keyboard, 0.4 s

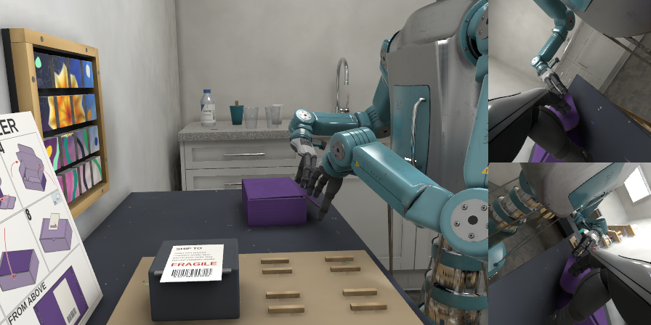R 154 274 1112, -26 92 -29, 14 -26 -96, 85, tips 15 -3 125, 21 96 126, 5 99 125. L 166 274 922, -29 92 26, -2 27 -96, 84, tips 15 2 125, 21 -96 125, 4 -98 125. Base. Camera 322, 0 18 98, 100 2 0

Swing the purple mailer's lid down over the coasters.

R> a9 r65 x2 middle 0 -1 1 L> a9 r65 s1 x2 middle 0 1 0
